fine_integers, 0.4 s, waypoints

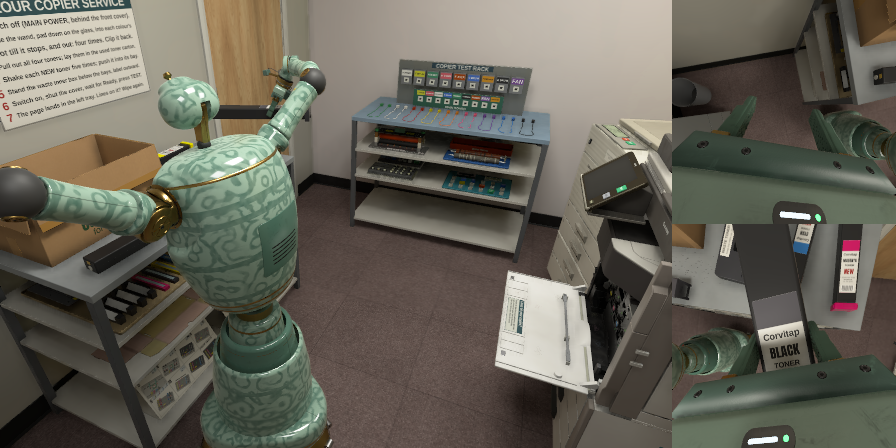R 326 -641 1145, 42 19 -89, 40 -92 0, 62. L 365 658 1145, 44 -17 -88, -36 -93 0, 75. Base. Camera -718 824 1629, 39 -77 -50, -89 -45 0
32551,-64053,114487,-28957,-6011,-7104,6181,36549,65800,114460,29126,-5447,7226,7479,0,0,0

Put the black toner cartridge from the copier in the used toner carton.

32453,-64031,114711,-28910,-6004,-7253,5159,36457,65828,114474,29122,-5447,7236,7479,-1078,-2393,2103
